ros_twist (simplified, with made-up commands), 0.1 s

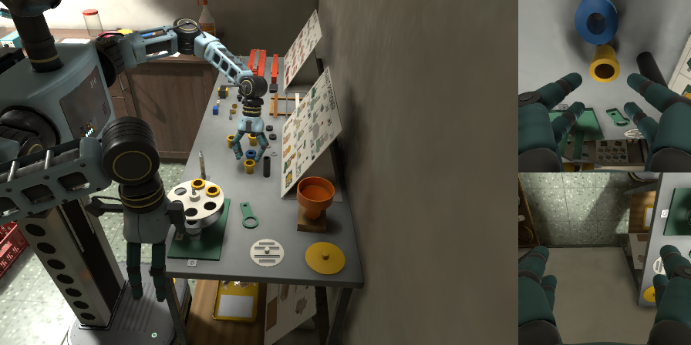R 404 -400 1148, 0 0 -100, 0 100 0, 112, tips 19 -66 131, 19 66 131, -19 66 131, -19 -66 131. L 500 171 936, -5 -34 -94, 99 -14 0, 46, tips 19 31 131, 19 -31 131, -19 -31 131, -19 31 131. Base. Camera 588 -749 1631, -5 77 -64, 100 6 0

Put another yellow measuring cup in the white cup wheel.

right_twist: {linear: {x: 0.000, y: 0.000, z: 0.000}, angular: {x: 0.00, y: 0.00, z: 0.00}}
right_gripper: {position: 0.112}
right_thumb: {thumb_x: 0.000, thumb_y: 0.000, thumb_z: 0.000}
right_index: {index_x: 0.000, index_y: 0.000, index_z: 0.000}
right_middle: {middle_x: 0.000, middle_y: 0.000, middle_z: 0.000}
right_ring: {ring_x: 0.000, ring_y: 0.000, ring_z: 0.000}
left_twist: {linear: {x: 0.006, y: -0.017, z: -0.047}, angular: {x: 0.00, y: 0.00, z: 0.00}}
left_gripper: {position: 0.047}
left_thumb: {thumb_x: 0.000, thumb_y: 0.000, thumb_z: 0.000}
left_index: {index_x: 0.000, index_y: 0.000, index_z: 0.000}
left_middle: {middle_x: 0.000, middle_y: 0.000, middle_z: 0.000}
left_ring: {ring_x: 0.000, ring_y: 0.000, ring_z: 0.000}
cmd_vel: {linear: {x: 0.000, y: 0.000}, angular: {z: 0.00}}
